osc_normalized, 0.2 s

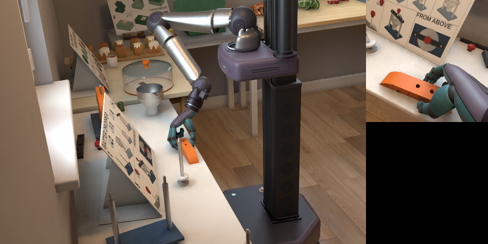R 354 213 780, -5 41 -91, 99 13 0, 42, tips 15 19 124, 24 75 125, 6 75 125, -10 41 66, -22 39 60. Base. Camera 580 1911 1668, -12 -90 -42, -98 17 -8

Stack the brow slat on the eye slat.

[0.000, 0.000, 0.000, 0.000, 0.000, 0.000, 0.28, 0.000, 0.006, 0.000, -0.002, -0.014, 0.000, 0.000, -0.014, 0.000, 0.000, 0.000, 0.000, 0.000, 0.000, 0.000, 0.000, 0.000, 0.000]
